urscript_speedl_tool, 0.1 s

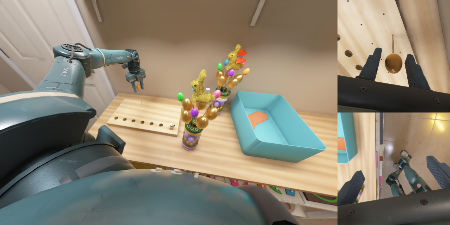R 530 115 -5, 0 100 -1, 15 -1 -99, 110. L -200 428 634, 0 100 1, 73 0 68, 42. Base. Head 37 46. Camera 600, 0 72 70, 100 0 0

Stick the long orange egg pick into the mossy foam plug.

speedl(in_tool([0.000, 0.000, 0.000, 0.00, 0.00, 0.00]), a=5) # right
rq_move(0) # right
speedl(in_tool([-0.001, 0.003, 0.003, 0.00, 0.00, 0.00]), a=5) # left
rq_move(201) # left
set_base([0.000, 0.000, 0.00])
set_head([0.00, 0.00])
